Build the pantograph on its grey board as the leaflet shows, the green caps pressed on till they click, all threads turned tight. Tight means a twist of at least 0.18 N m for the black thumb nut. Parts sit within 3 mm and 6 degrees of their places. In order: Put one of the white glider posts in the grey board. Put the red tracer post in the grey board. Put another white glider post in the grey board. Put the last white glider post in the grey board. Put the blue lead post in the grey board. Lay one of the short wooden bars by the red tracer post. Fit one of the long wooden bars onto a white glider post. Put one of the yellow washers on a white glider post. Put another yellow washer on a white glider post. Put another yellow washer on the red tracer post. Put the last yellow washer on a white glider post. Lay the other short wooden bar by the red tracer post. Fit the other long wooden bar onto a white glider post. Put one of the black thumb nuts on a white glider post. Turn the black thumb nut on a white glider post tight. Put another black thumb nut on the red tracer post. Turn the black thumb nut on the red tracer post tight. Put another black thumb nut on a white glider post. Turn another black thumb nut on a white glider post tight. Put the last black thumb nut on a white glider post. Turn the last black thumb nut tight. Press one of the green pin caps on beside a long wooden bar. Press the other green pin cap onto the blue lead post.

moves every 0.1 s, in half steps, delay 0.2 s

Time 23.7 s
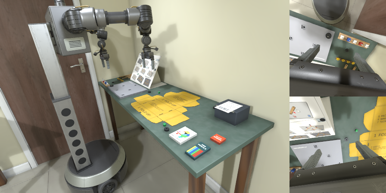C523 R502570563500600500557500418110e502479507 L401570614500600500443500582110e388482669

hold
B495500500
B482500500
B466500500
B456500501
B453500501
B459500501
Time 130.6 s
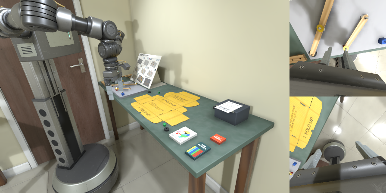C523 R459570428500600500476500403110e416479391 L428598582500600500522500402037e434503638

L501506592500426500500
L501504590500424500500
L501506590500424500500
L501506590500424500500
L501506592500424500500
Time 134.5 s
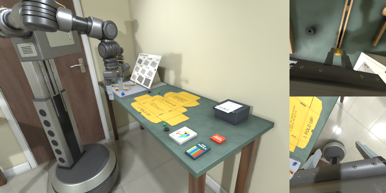C523 R459570428500600500476500403110e416479391 L429606645500600500587500549023e398485662

L521470443500478500500
L531494420500472500500
L538504402500468500500e563536476
L540508392500466500500e580540462
L542508390500466500500
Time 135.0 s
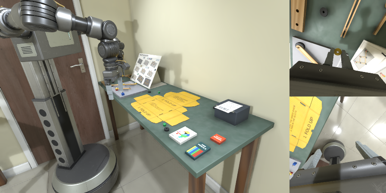C523 R459570428500600500476500403110e416479391 L435598628500600501576500565023e404487660

L538508390500466502500
L540508392498466500500
L540508392498466500500
L540508392500466500500e584536425
L540506392500466500500e581532418
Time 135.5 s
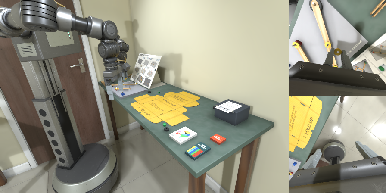C523 R459570428500600500476500403110e416479391 L446601599500600500553500585023e426498646

L540506392500466500500e575530414
L538506396500468500500
L535506406500470500500
L526506427500476500500
L517504453500484500500
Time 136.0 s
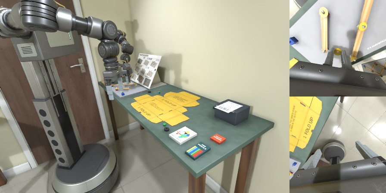C523 R459570428500600500476500403110e416479391 L457602571500600500525500597023e444506624

L510502471500490498500
L507500484
L502500492500498500500
hold
hold
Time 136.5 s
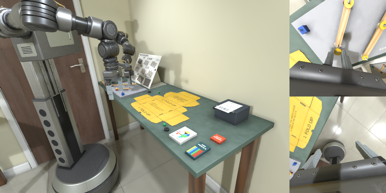C523 R459570428500600500476500403110e416479391 L459603563500600501517500599023e448508617

hold
L498500502
L496504502
L492506502
L492506502
L492506502
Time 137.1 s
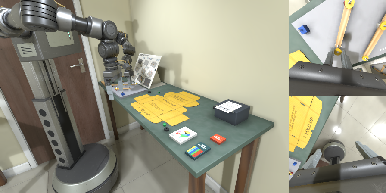C523 R459570428500600500476500403110e416479391 L459604564500600500517500599023e448509617

L492506502
L492506500
L496508500
L500510500
L500510500
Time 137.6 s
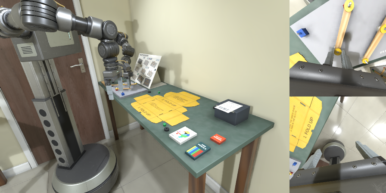C523 R459570428500600500476500403110e416479391 L457606564500600501517500599023e447510617

L500510500
L500510500
L500508500
L500508500
L500510500
